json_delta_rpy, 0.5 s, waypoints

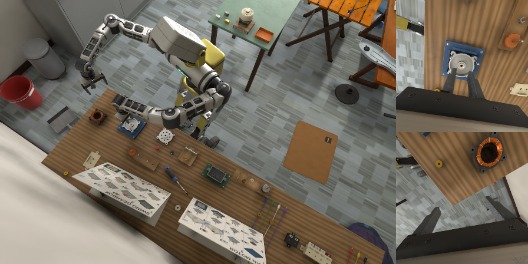R 471 -378 139, -1 0 -100, 100 -8 -1, 105. L 459 -94 116, 0 0 -100, 97 25 0, 27. Base. Camera 600 582 1394, -27 -25 -93, -72 69 3

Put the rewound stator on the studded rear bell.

{"right": {"position": {"x": 105.3, "y": 85.8, "z": -57.5}, "rotation": {"roll": 0.1, "pitch": -0.6, "yaw": 19.6}}, "left": {"position": {"x": -58.0, "y": 159.9, "z": 21.9}, "rotation": {"roll": 0.1, "pitch": 0.3, "yaw": 0.0}}}
